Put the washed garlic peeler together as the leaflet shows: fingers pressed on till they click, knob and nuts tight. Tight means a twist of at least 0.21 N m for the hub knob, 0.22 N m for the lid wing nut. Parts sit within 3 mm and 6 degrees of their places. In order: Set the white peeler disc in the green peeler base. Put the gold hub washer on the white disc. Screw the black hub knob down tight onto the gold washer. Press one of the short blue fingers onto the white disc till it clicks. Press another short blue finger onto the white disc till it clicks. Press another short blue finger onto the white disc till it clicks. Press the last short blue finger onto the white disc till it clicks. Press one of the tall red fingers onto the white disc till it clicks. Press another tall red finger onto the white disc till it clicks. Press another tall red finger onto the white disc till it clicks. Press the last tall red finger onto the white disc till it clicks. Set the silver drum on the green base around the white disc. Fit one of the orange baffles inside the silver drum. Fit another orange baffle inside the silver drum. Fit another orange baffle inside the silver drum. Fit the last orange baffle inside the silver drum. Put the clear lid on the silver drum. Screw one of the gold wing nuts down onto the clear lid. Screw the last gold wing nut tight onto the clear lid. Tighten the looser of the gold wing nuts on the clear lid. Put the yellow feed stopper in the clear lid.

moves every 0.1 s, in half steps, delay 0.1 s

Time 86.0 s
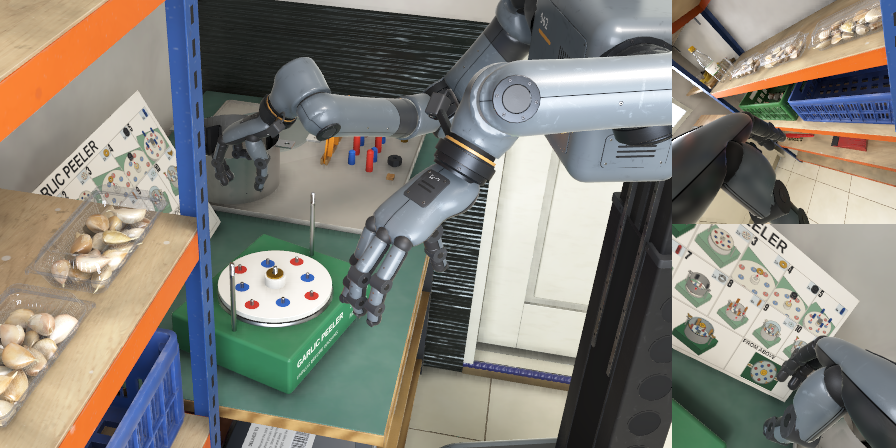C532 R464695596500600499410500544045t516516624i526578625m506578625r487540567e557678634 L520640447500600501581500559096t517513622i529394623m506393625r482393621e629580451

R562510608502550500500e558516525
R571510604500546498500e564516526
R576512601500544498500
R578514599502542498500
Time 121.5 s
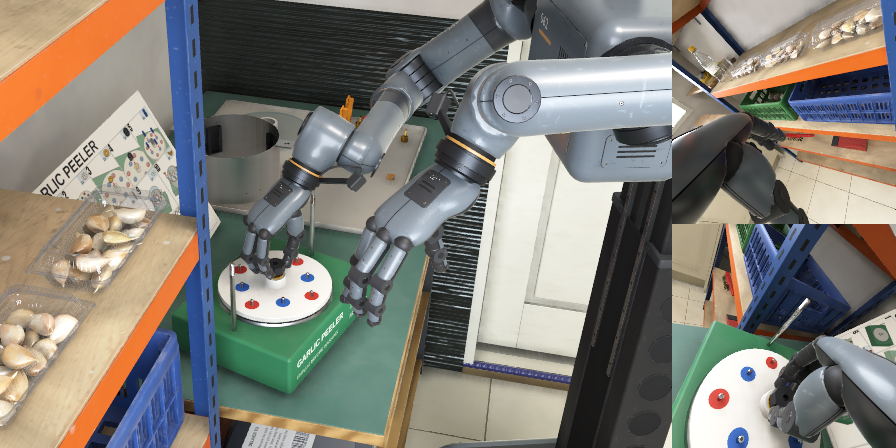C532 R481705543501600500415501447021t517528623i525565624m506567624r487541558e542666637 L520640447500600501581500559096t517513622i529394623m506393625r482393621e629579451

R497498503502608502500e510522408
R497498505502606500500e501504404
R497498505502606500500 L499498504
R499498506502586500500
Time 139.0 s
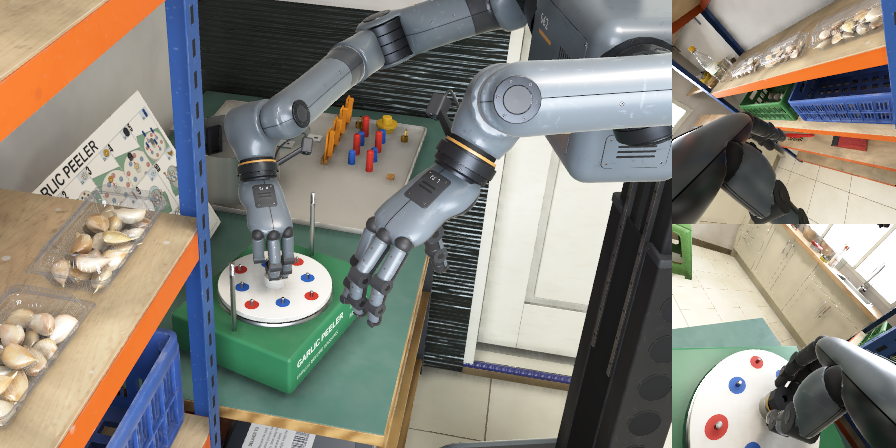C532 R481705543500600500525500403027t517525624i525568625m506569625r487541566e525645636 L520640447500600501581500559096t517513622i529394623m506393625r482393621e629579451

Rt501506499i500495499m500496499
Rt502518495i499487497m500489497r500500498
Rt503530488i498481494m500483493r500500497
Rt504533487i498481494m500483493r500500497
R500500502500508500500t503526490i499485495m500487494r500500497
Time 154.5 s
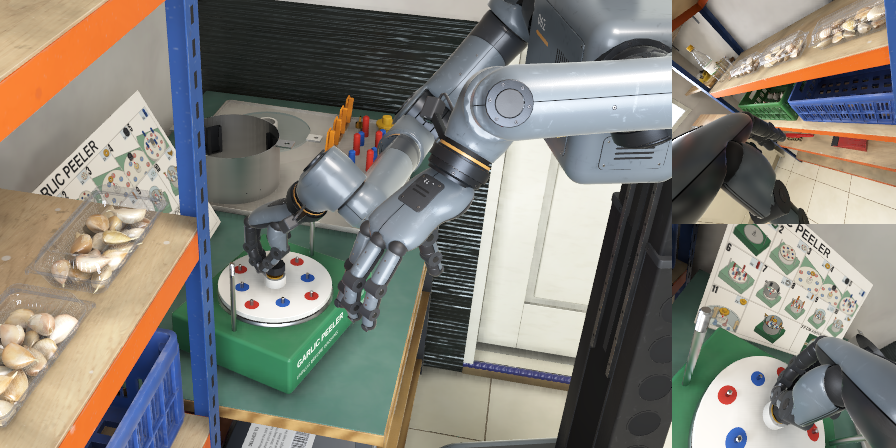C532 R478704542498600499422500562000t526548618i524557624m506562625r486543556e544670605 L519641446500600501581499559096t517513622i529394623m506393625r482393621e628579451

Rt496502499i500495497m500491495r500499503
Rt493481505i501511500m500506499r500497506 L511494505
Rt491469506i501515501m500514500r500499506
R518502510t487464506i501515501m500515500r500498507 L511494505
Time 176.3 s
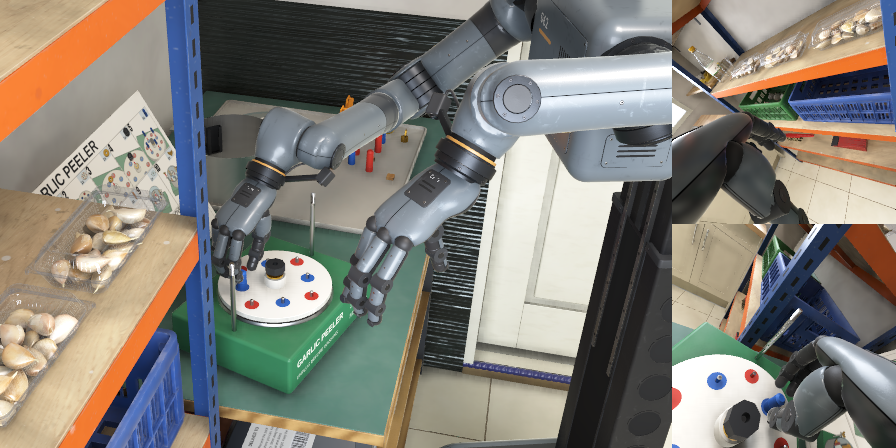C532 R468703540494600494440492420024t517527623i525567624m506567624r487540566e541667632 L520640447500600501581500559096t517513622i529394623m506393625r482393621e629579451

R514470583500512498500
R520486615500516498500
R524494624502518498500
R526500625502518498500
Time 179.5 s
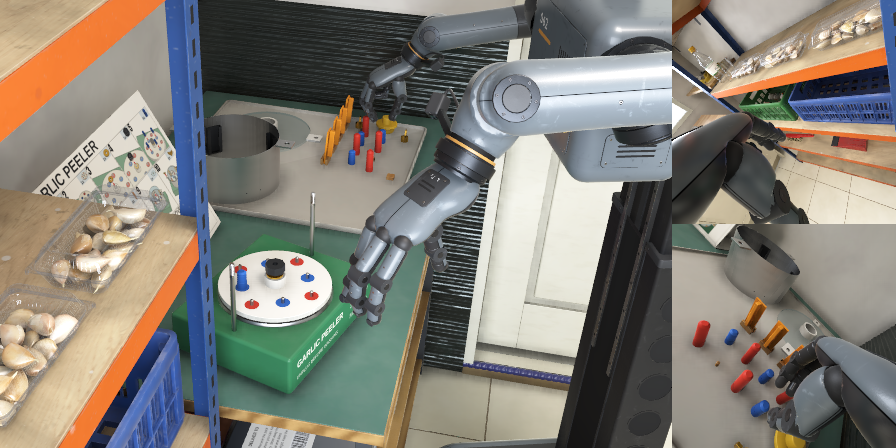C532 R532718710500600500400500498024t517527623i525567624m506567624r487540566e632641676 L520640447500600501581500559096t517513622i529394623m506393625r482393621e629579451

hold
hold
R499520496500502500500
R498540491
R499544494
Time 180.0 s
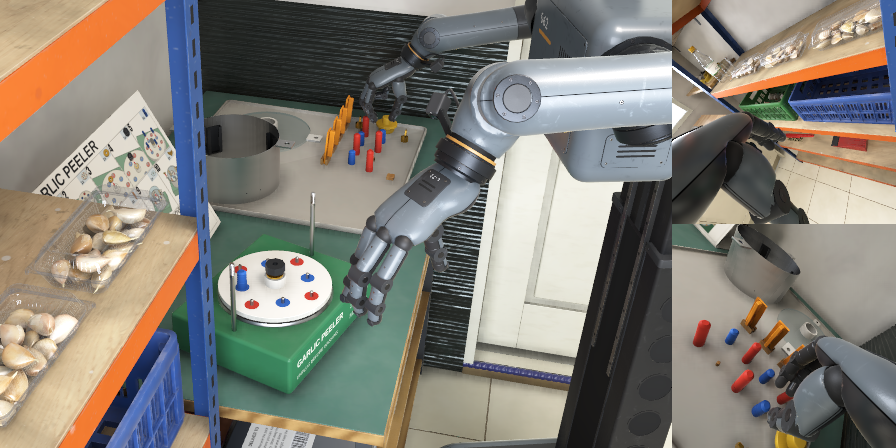C532 R532720709500600500400500499024t517527623i525567624m506567624r487540566e632642676 L520640447500600501581500559096t517513622i529394623m506393625r482393621e629579451

R500538498
R500524500
R500508500
hold
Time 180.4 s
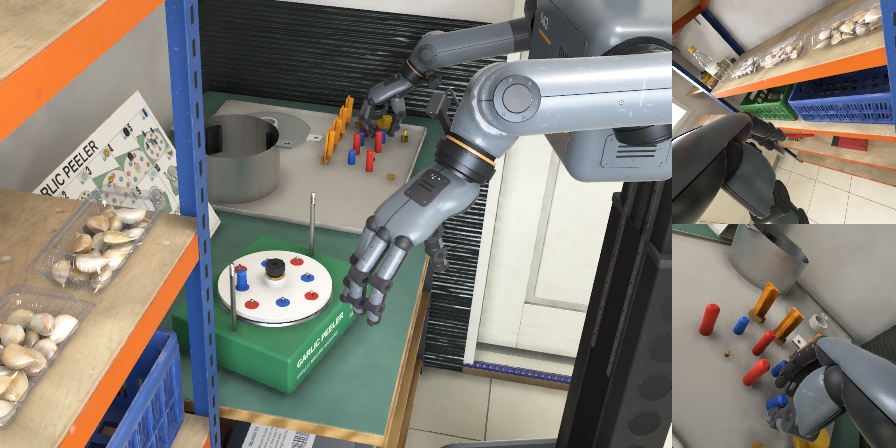C532 R531728709500600500400500499024t517527623i525567624m506567624r487540566e630646675 L520640447500600501581500559096t517513622i529394623m506393625r482393621e629579451

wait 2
Rt500502500i500499500m500498500
Rt500505500i500497500m500495500
hold
Rt500504500i500497500m500495500
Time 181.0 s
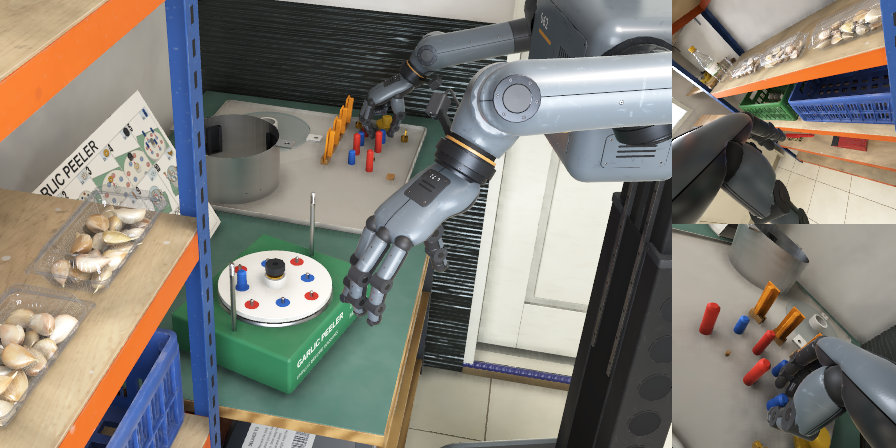C532 R531728709500600500400500499020t517529623i525566624m506565624r487540566e630646675 L520640447500600501581500559096t517513622i529394623m506393625r482393621e629579451

Rt500504500i500497500m500495500
Rt500504500i500497500m500495500
Rt500504500i500497500m500495500
Rt500499500i500497501m500500499
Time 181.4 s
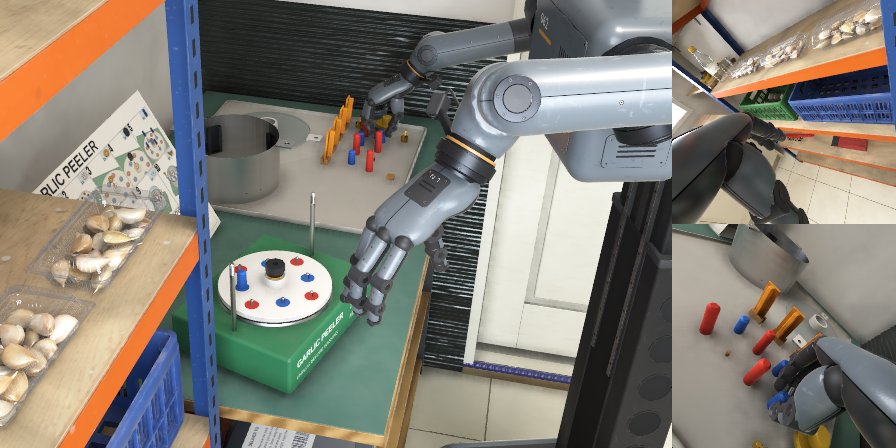C532 R532728709500600500400500499010t517534624i525562624m506559625r487540566e630646675 L520640447500600501581500559096t517513622i529394623m506393625r482393621e629579451

Ri500497501m500501500
Ri500495500
Ri499493499
Rt501507498i500496499m500497499
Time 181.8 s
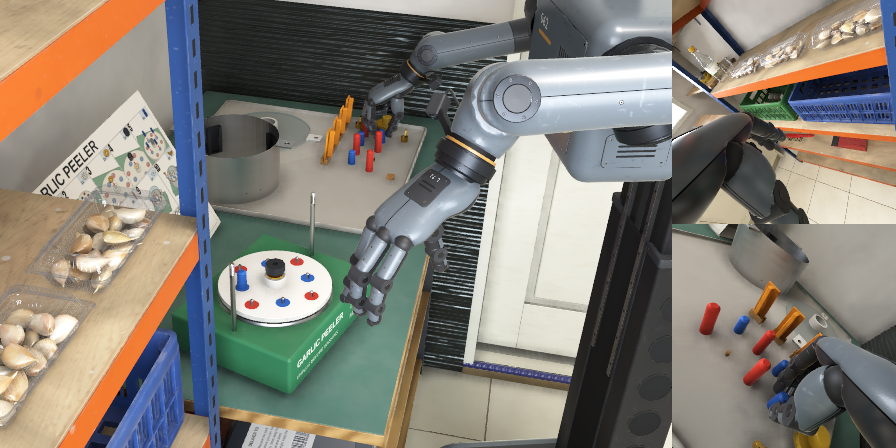C532 R532728709500600500400500499011t517532624i524558625m506559625r487540566e630646675 L520640447500600501581500559096t517513622i529394623m506393625r482393621e629579451

Rt502518494i500494497m500493496r500500498
Rt503527490i499490496m500489495r500500497
R500496500t503525490i499487495m500490495r500500497
R500472500r500500497
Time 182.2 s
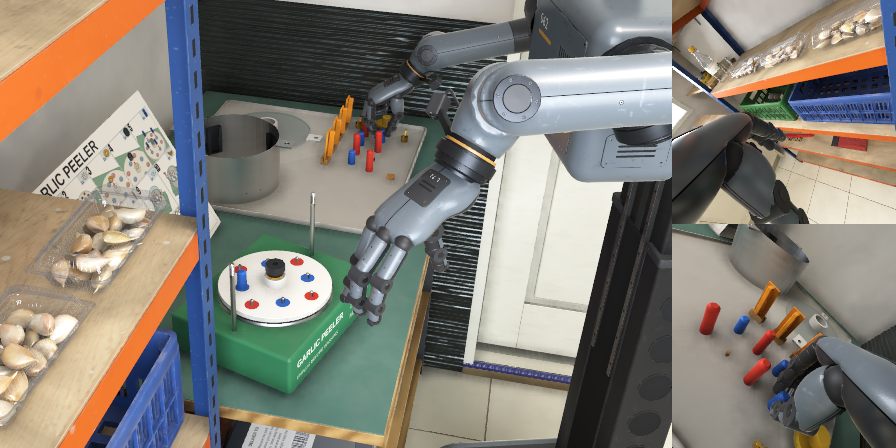C532 R532728709500600500400500499005t516536623i525558625m506557624r487540564e630645675 L520640447500600501581500559096t517513622i529394623m506393625r482393621e629579451

R497446497i499486494r500500497
R483428476500498500500r500500497
R464422451500494500500r500500497
R446436429500492500500t504524490i499485494m500489495
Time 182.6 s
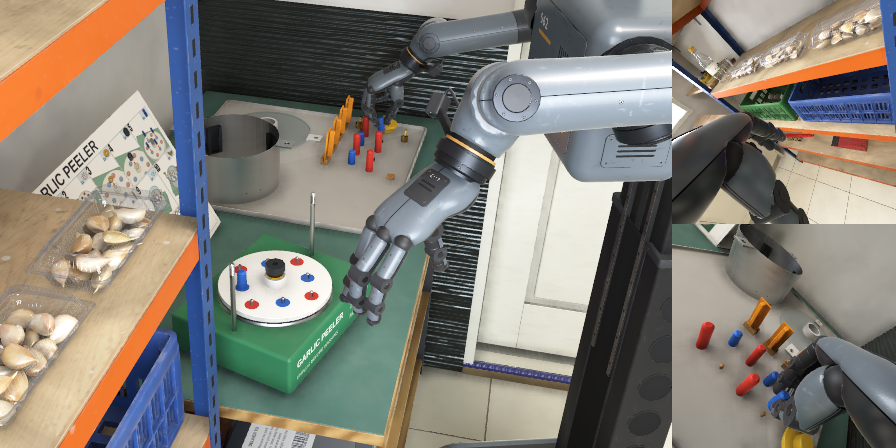C532 R529715705500600500400500498005t516536623i525558625m506557624r487540560e632640676 L520640447500600500581500559096t517513622i529394623m506393625r482393621e629579451

R435456414500490500500t504527488i499483493m500487494r500501498
R431468407500488502500t505530486i498482492m500486493r500501498
R431470405498488502500t505532485i498481492m500485492
R435468404500488502500t505529487i499482493m500487493r500501499
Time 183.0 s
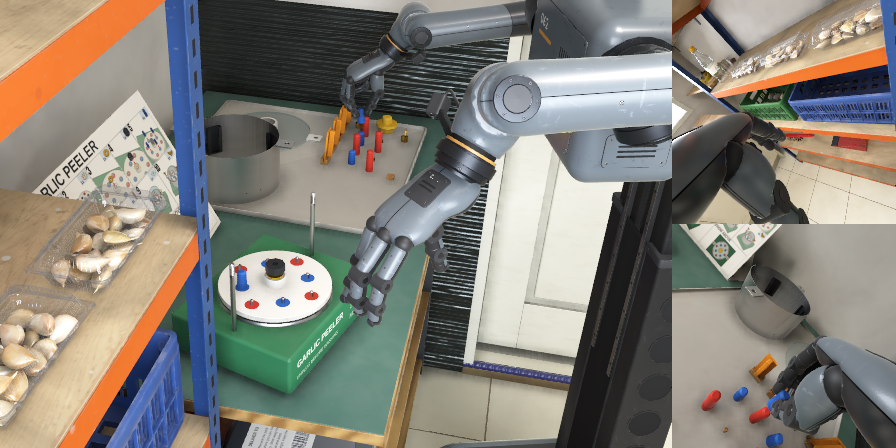C532 R517706689499600501400499491005t516536623i524558625m506557624r487541558e628642678 L520640447500600501581500559096t517513622i529394623m506393625r482393621e629579451

R438468402500488502500t504522491i499486494m500490495r500501499
R438468400500488502500r500501499
R440470399500488502500t504525489i499484493m500488494
R445470398500488502500t503522491i499486494m500490495
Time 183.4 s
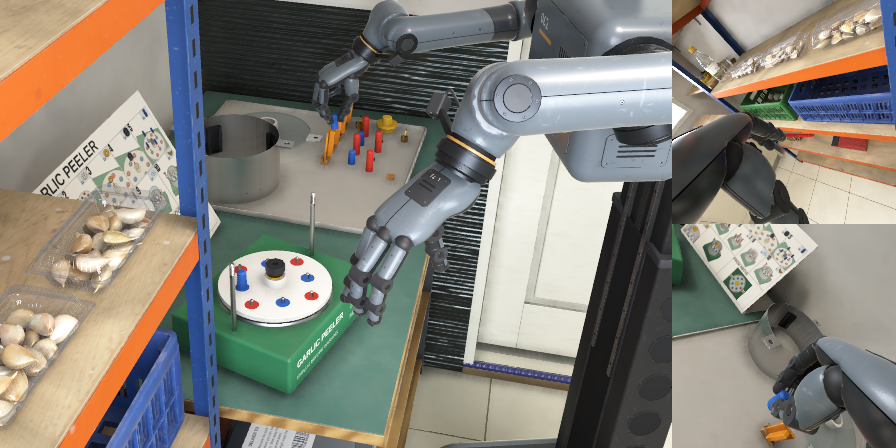C532 R502699667498600500402498482005t517536623i525558625m506557624r486542556e616646682 L521640447500600501581500559096t517513622i529394623m506393625r482393621e629579451

R449472397500488502500t504525489i499484494m500489494
R454472394498488502500t504522491i499486494m500490495
R459472390498488502500
R463474387500488502500t504525489i499483493m500488494
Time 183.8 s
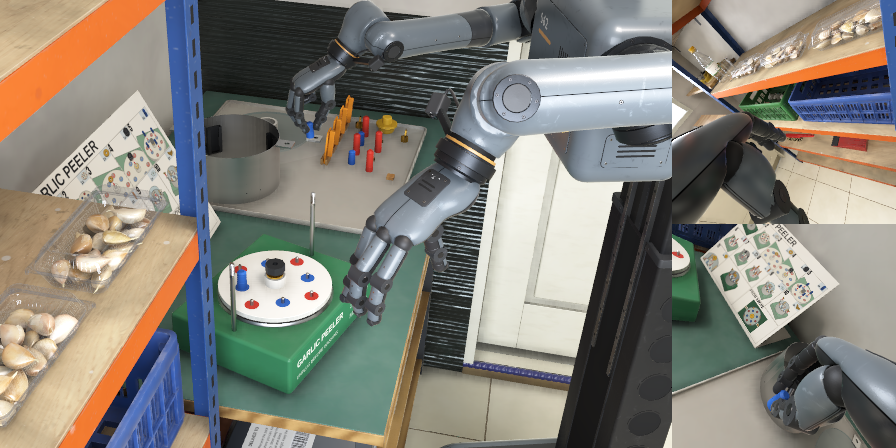C532 R490692641498600500404498472005t517536623i525558625m506557624r486543556e595651683 L520640447500600500581500559096t517513622i529394623m506393625r482393621e629579451

R468476386500488502500t504528487i499482493m500487493
R474478386498486502500t505531485i498480492m500485492
R478478385498486502500
R483480382500488502500
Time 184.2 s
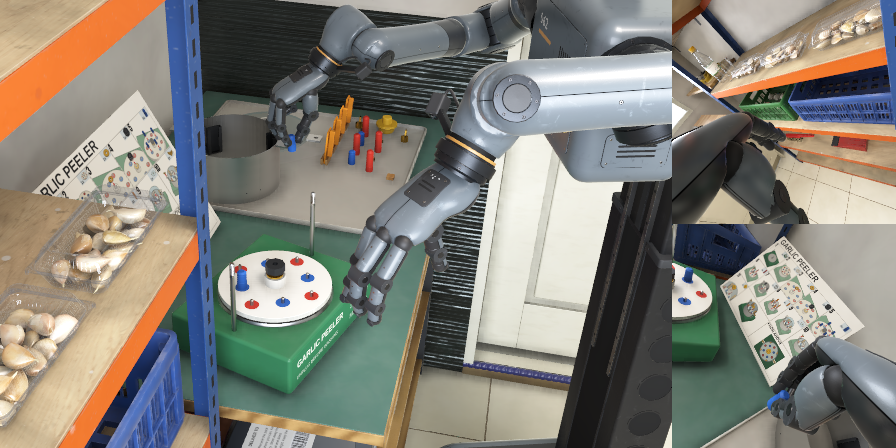C532 R483687615497600499407497463004t517537623i524558625m506557624r486543556e576656677 L520640447500600500581500559096t517513622i529394623m506393625r482393621e629579451

R488482380500488502500
R491482381498488502500
R495482382497488503500t505528487i499482492m500487493
R500484381498488502500t503521491i499485494m500490495
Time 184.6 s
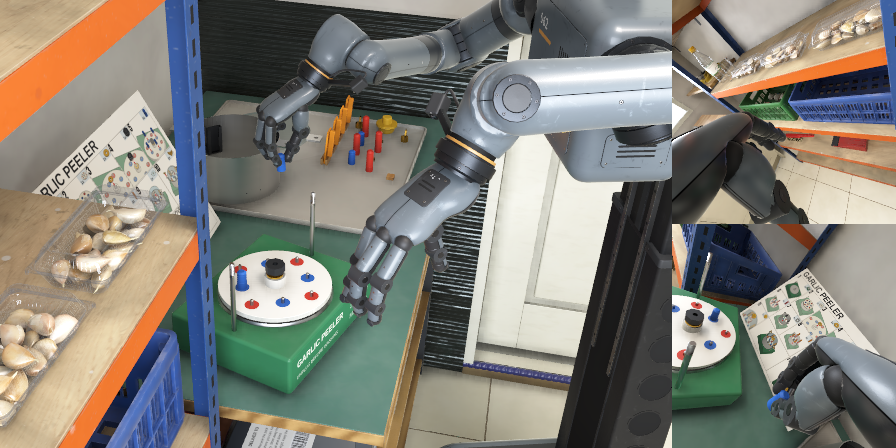C532 R480684592496600499410496456004t517537623i524558625m506557624r486543556e563661668 L520640447500600500581500559096t517513622i529394623m506393625r482393621e629579451

R504488380498488502500
R506498382500488502500t504523490m500489494
R509508383500488502500t504524490
R513524384498488502500t504527488i499483492m500488493
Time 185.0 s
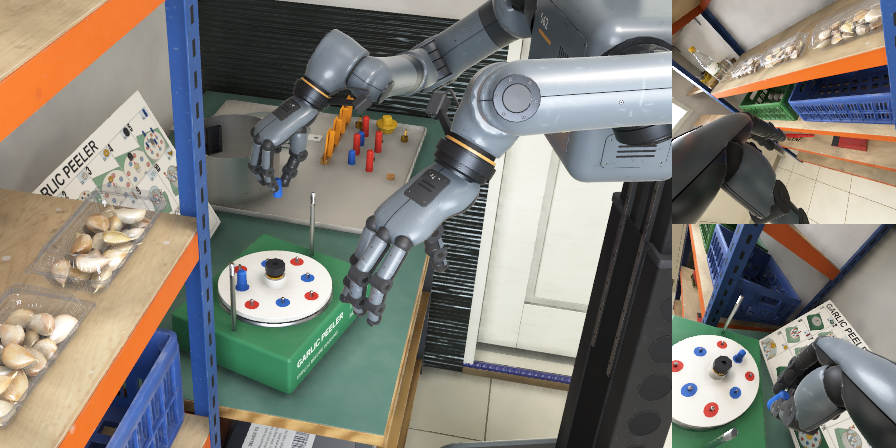C532 R481682563495600498415495447005t517536623i524558625m506557624r486543556e546665648 L520640447500600500581500559096t517513622i529394623m506393625r482393621e629579451

R514536388498488502500t505530486i498481492m500486493
R516542393498490502500t505532485i498481491m500486492
R514542401498490502500
R509540430t505531485
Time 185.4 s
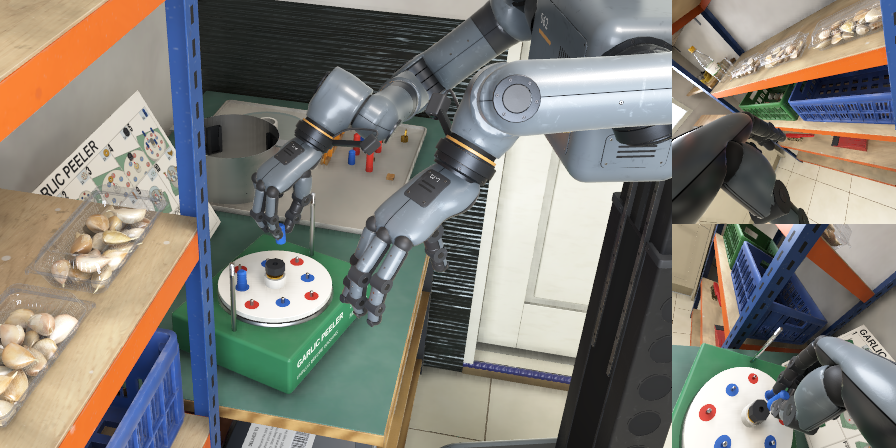C532 R484690538495600497420494440004t517536623i524558625m506557624r486543556e542668632 L520640447500600500581500559096t517513622i529394623m506393625r482393621e629579451

R504536464498496502500
R503524488
R502512500t504525489i499484493m500489494
Rt504522491i499486494m500490495
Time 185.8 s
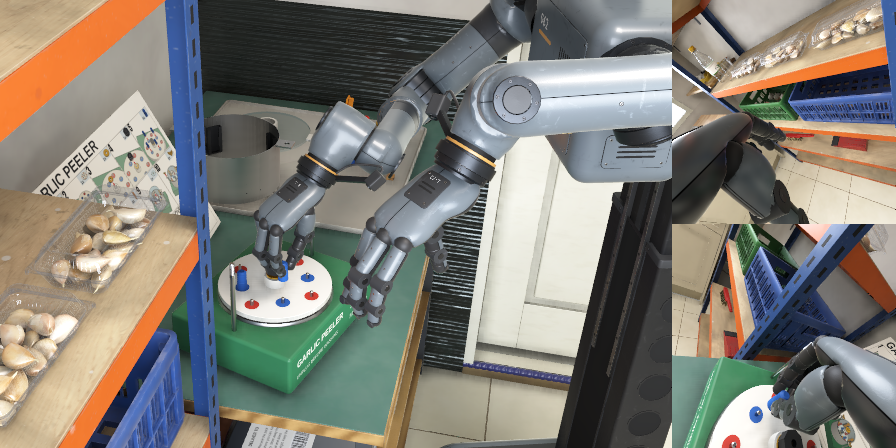C532 R485696530494600497422493438004t516536623i524558625m506557624r486543556e542669628 L520640447500600501581500559096t517513622i529394623m506393625r482393621e629579451

hold
hold
R498516498498500502500
R498534498497500503500
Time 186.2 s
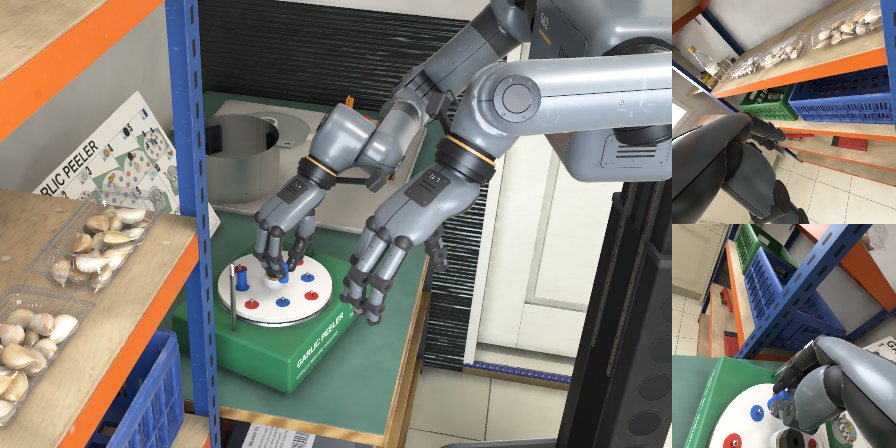C532 R485697531494600496422493438005t517536623i525558625m506557624r486543556e543669629 L520640447500600501581500559096t517513622i529394623m506393625r482393621e629579451

R500536500
R500532502498500502500
R500526500e505502505
R500520500
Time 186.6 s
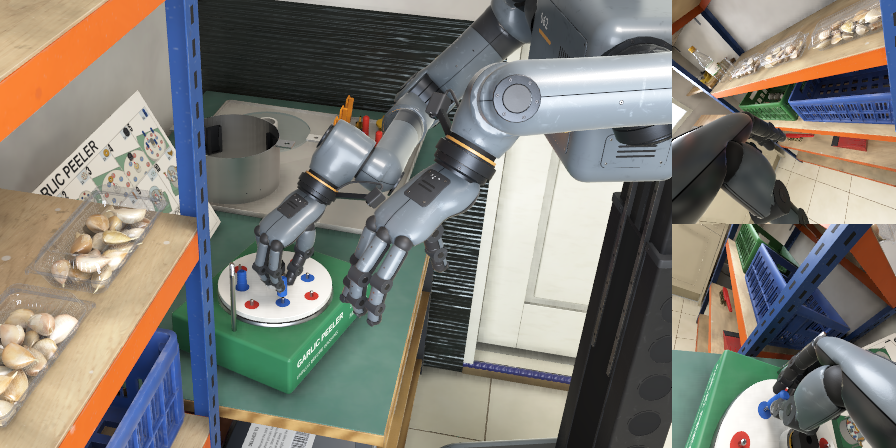C532 R485705530492600494422490438005t517536623i525558625m506557624r486543556e545671629 L520640447500600501581500559096t517513622i529394623m506393625r482393621e629579451

R500518500
R500520500
R500522500
R500530502t504525489i499484493m500489494
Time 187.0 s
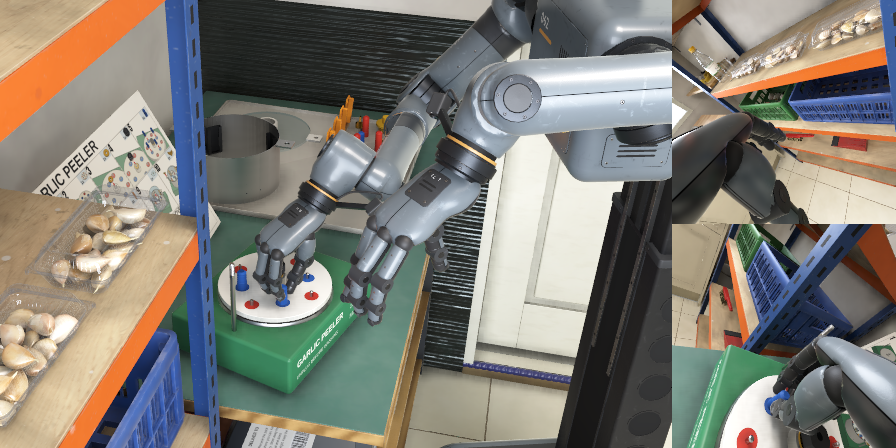C532 R485707530492599494422490438005t517536623i524558624m506556624r486543556e546672630 L521640447500600501581500559096t517513622i529394623m506393625r482393621e629579451

R500530502t504528487i499482492m500488493
Rt505533484m500486493
R498520500t505532484
R498510500
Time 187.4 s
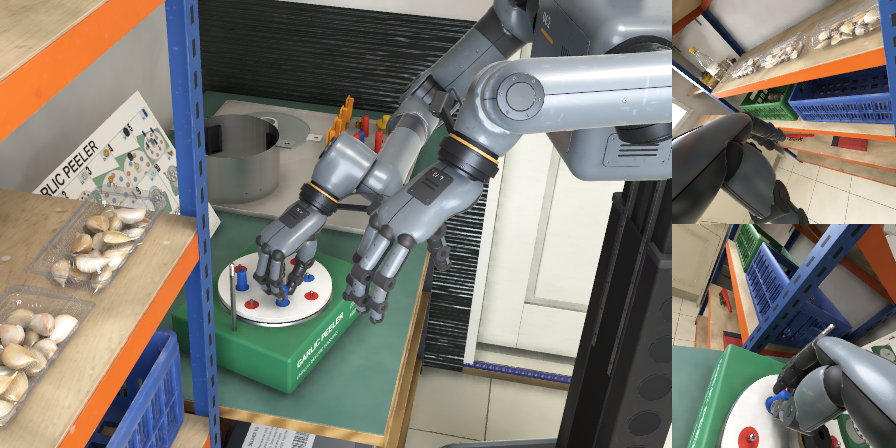C532 R485707530491599493422489438004t517536623i524558624m506556623r486543556e546672630 L521640447499600500581500559096t517513622i529394623m506393625r482393621e629579451

R498502500
R498494500
hold
R500494500
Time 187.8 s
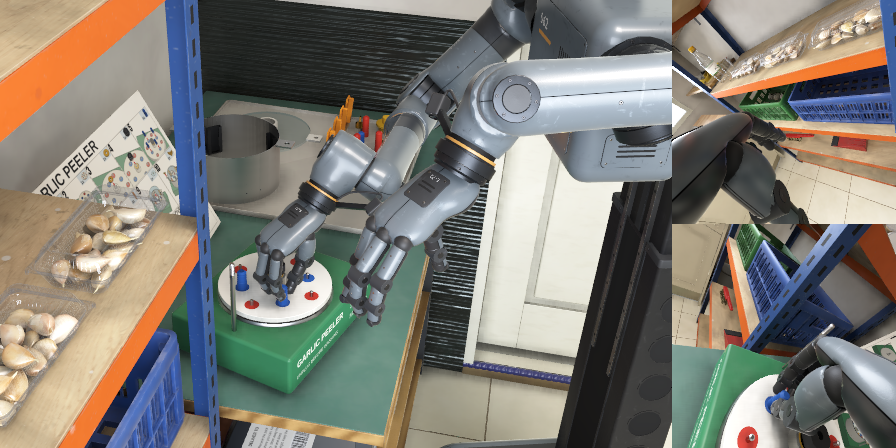C532 R485707530492600494422490438004t517536623i524558624m506556624r486543556e546672630 L520640447500600501581500559096t517513622i529394623m506393625r482393621e629579451

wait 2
Rt502517494i499491497m500493496
R498494500t500501500i500500501m500500501 L500500502
Rt500499500i500501500m500501500
Rt500499499i500501499m500502499
Rt500500499i500502499m500502499
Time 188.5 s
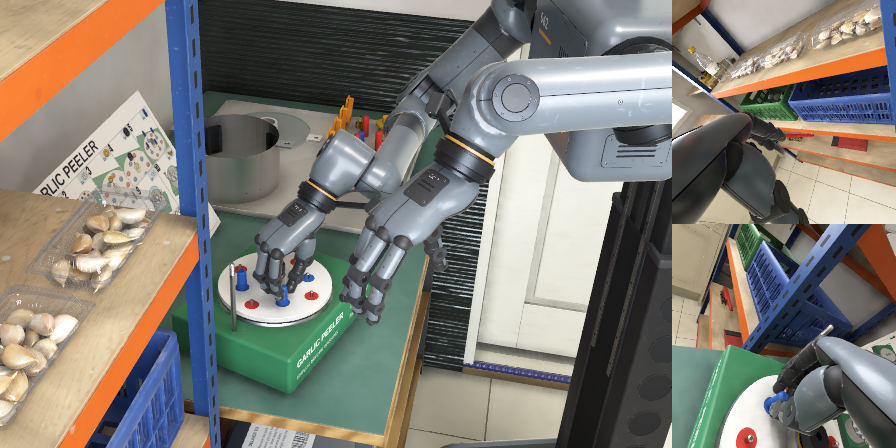C532 R485706530492599494422490438009t516533623i525559625m506557624r486543556e546672630 L520640447500600501581500559096t517513622i529394623m506393625r482393621e628579451

Rt500499499i500503500m500503500
Rt500494500i501507500m500508501r500499504
Rt500493500r500499505 L502500498
Rt500496501r500499505
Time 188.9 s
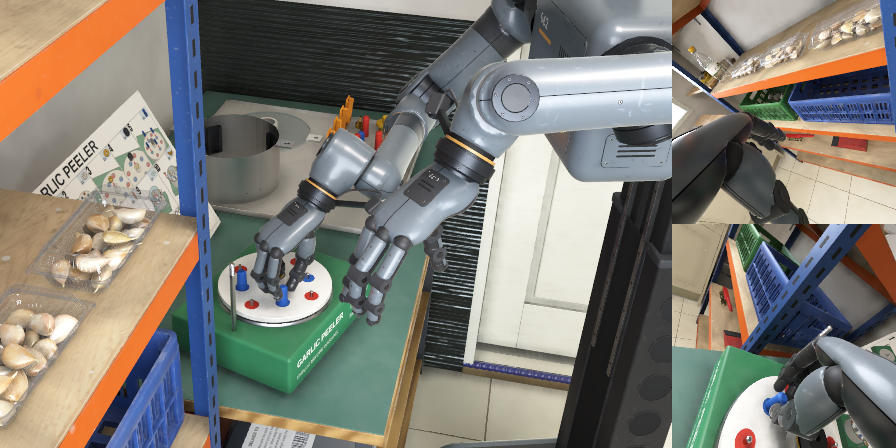C532 R485706530492599494422490438015t516531623i525563624m506562624r487542557e546671629 L520640447500600501581500559096t517513622i529394623m506393625r482393621e628579451

Rr500499506
R502500500r500499505
Rr500499504
R500484502
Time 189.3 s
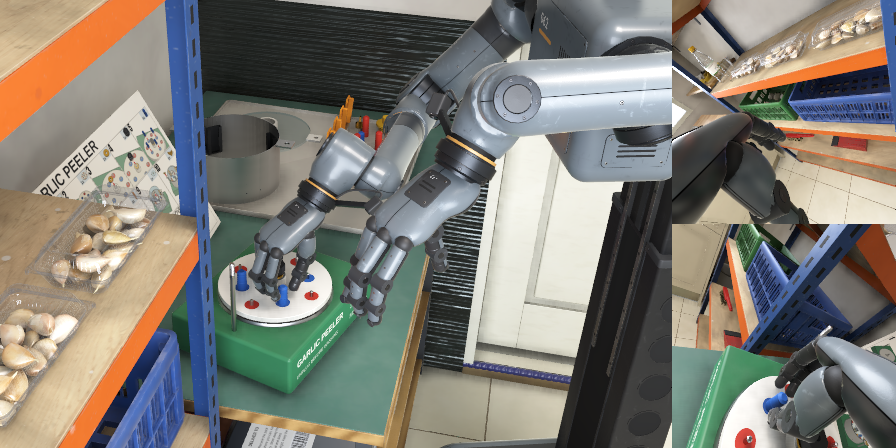C532 R485706530492600494422490438024t516527623i525567624m506566625r487541565e546672630 L520640447500600501581500559096t517513622i529394623m506393625r482393621e629579451

R499458506500502500500
R487446530500512500500
R468456571502526498500
R455472601503538497500e507494544
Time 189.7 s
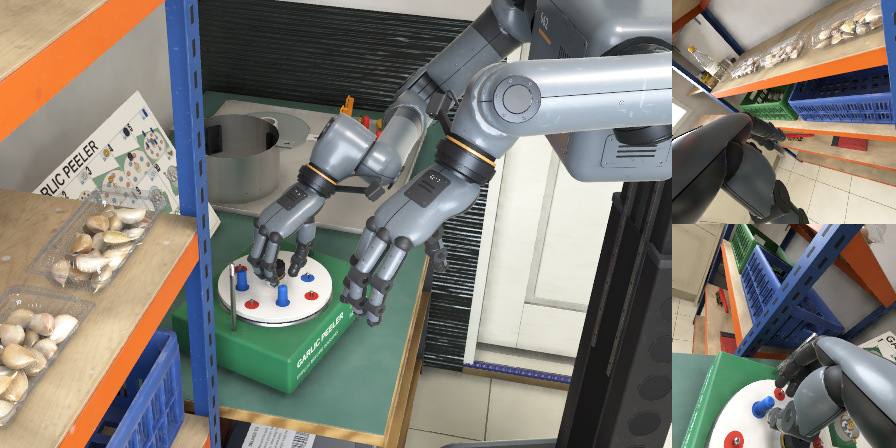C532 R484699533492599494420490441024t516527624i525567624m506566625r487540566e545670631 L520640447500600501581500559096t517513622i529394623m506393625r482393621e629579451

R454482615501542496500
R459488620500542498500
R467494622500544498500
R475496623500544498500
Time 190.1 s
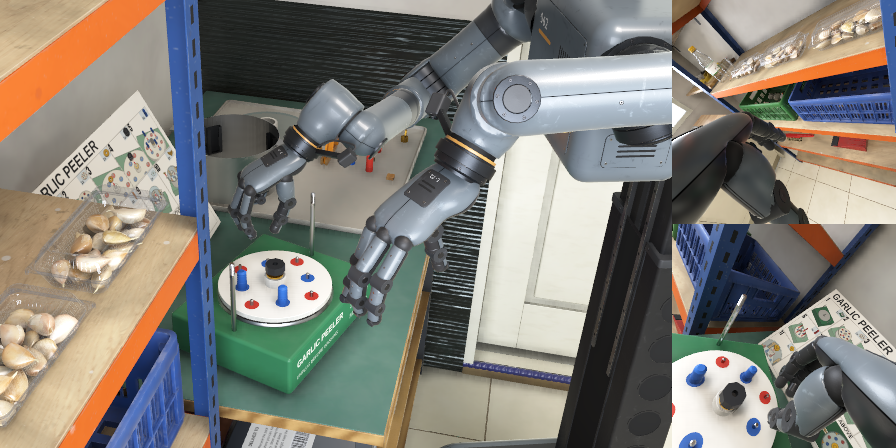C532 R474694557493600497406492468024t516527624i525567624m506566625r487540566e548670641 L520640447500600501581500559096t517513622i529394623m506393625r482393621e629579451

R483498625502544498500e533498546
R493500625503542497500e535496547
R503502626501542496500e543498546
R513506626500542498500e551500546
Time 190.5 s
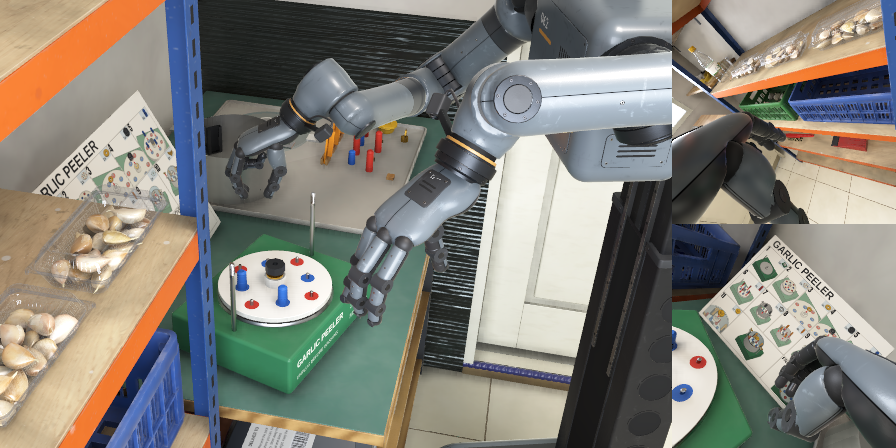C532 R470693585494600500400494500024t516527624i525567624m506566625r487540566e556670651 L520640447500600501581500559096t517513622i529394623m506393625r482393621e629579451

R522506624500540498500
R530508621501540496500
R535510620501538496500
R541512620500536498500
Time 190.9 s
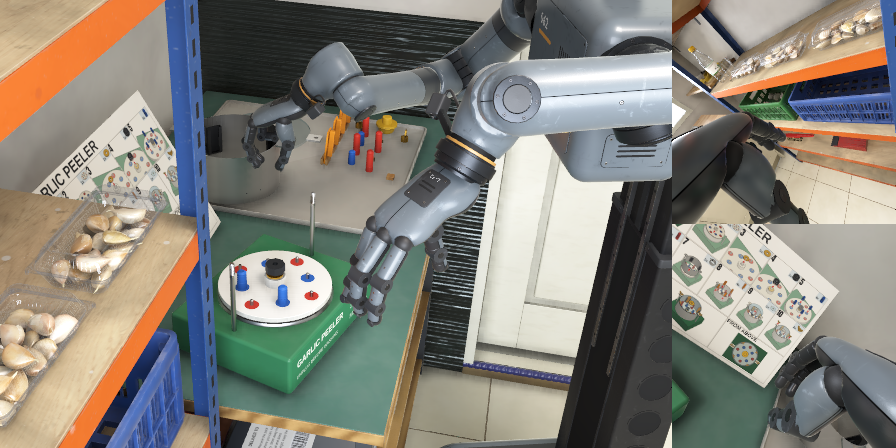C532 R475695612496600501405496531024t516527624i525567624m506566625r487540566e568670661 L520640447500600501581500559096t517513622i529394623m506393625r482393621e629579451

R550512618500536498500e574488537
R555514613500536498500e575486533
R555514611500534498500
R558518609500532498500
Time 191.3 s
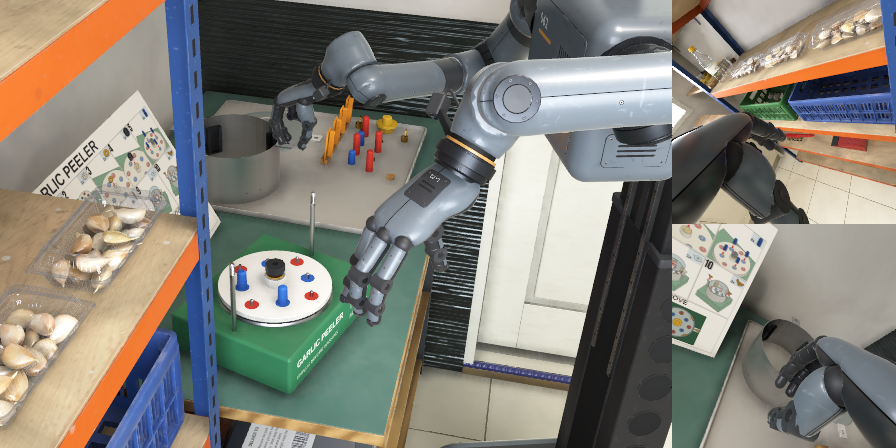C532 R485697638497600501417497555024t516527624i525567624m506566625r487540566e585668669 L520640447500600501581500559096t517513622i529394623m506393625r482393621e629579451

R563526606500532498500
R567532603498530498500
R568536601498530498500e577482503
R566538599500528498500
